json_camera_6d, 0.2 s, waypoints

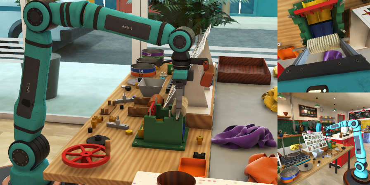R 153 27 1522, 0 95 31, 18 -30 94, 99. Base. Camera 1414, 1 -96 -30
{"arm": {"position": [0.153, 0.027, 1.522], "rotation": [-0.983, -0.054, 0.176, 0.184, -0.301, 0.936], "gripper": 0.099}, "base": [0.000, 0.000, 0.000]}

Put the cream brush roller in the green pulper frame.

{"arm": {"position": [0.153, 0.029, 1.523], "rotation": [-0.983, -0.053, 0.176, 0.183, -0.300, 0.936], "gripper": 0.089}, "base": [0.000, 0.000, 0.000]}
